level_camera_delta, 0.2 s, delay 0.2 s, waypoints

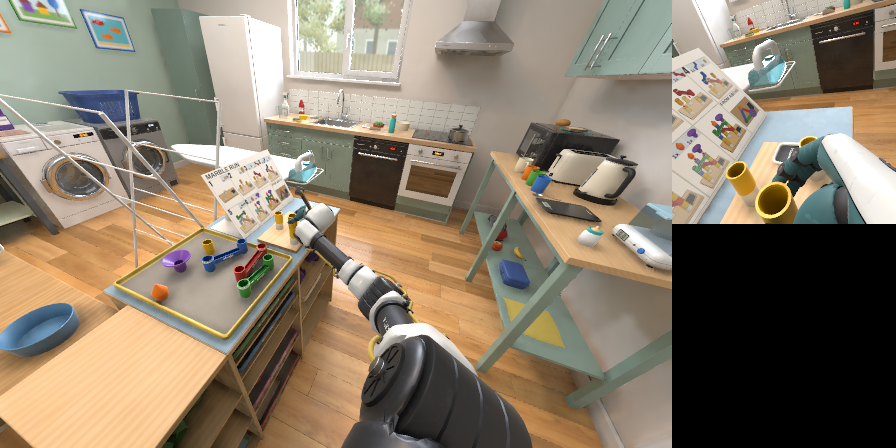R -138 480 743, -73 62 29, 37 0 93, 30, tips 15 23 125, 24 67 125, 6 68 126, -10 43 56, -22 42 50. Base. Head -57 31. Camera 1419, 3 56 83, 100 -6 0

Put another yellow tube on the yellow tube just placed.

R502510500500500501485t502514496i499493498m500491496r500500500l501499501 B500501499 E502500
